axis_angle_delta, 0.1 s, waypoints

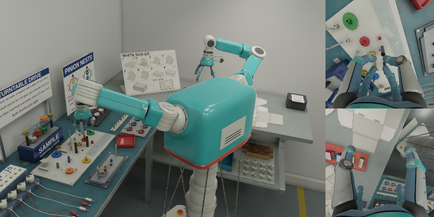R 341 -374 242, 1 1 -100, 0 100 1, 126, tips 0 -73 123, 72 0 123, 0 72 123, -72 0 123. L 483 399 98, -1 0 -100, -71 -71 0, 23, tips 0 18 123, 18 0 123, 0 -18 123, -18 0 123. Base. Camera -705 1066 925, 62 -64 -46, -70 -71 5

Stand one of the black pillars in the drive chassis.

right position: 0.0 0.0 0.0; rotation: -0.86 0.51 0.07 0.9
left position: 0.0 0.0 -1.3; rotation: -0.37 -0.90 -0.21 0.1; gripper: 2.3; thumb: 0.0 0.0 0.0; index: 0.0 0.0 0.0; middle: 0.0 0.0 0.0; ring: 0.0 0.0 0.0
base: 0.0 0.0 -0.1
